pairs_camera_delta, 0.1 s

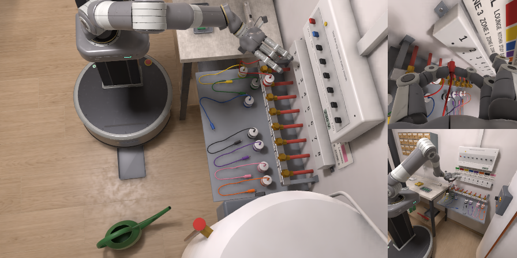R 333 -288 1530, 79 52 32, 13 37 -92, 8, tips 0 -18 157, 30 93 177, 0 13 160, -30 94 177. Base. Camera 1597, 6 -31 -95

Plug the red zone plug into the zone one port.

position x=+24 y=-4 z=+2 rotation rx=+0.0 ry=+0.1 rz=+0.5 grip=-8 thumb thumb_x=+0 thumb_y=+7 thumb_z=-3 index index_x=+0 index_y=+0 index_z=+0 middle middle_x=+0 middle_y=-16 middle_z=-10 ring ring_x=+0 ring_y=-1 ring_z=+0 | base forward=+0 left=+0 turn_left=+0.0
